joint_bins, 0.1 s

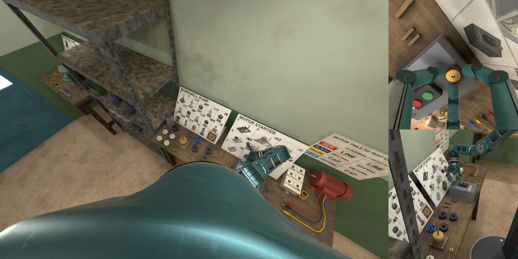R joints 49 34 45 26 -107 45, 390 -296 103, -1 -3 -100, -5 -100 3, 33, tips 0 -24 152, 22 12 153, -21 12 152. Torso joints 827. Base. Camera 97 11 926, 51 9 -85, 17 -99 0

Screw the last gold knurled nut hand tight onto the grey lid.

128 118 151 128 122 129 57 128 128 128 128 128 128 128 128 128 128 128 128 128
